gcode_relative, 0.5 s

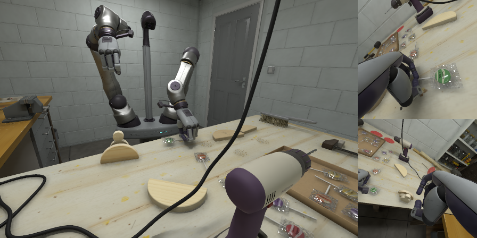R 495 -162 280, -2 8 -100, 100 -4 -2, 0, tips 17 36 113, 24 66 114, 6 36 99, -11 31 88. L 568 97 4, 2 -1 -100, -95 -32 -2, 0, tips 17 -43 112, 23 -55 113, 5 -34 90, -11 -29 80. Camera 1164 -113 327, -91 27 -32, 28 96 2

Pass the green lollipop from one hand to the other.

T1 G91 G1 X17.8 Y5.7 Z3.3 A15.9 B6.3 C-9.0 S0.2
T2 G91 G1 X4.9 Y-22.6 Z70.3 A-12.7 B-0.7 C8.3 S0.0
T2 M100 (thumb) -0.8 -1.0 0.2
T2 M100 (ring) 0.0 0.1 1.1
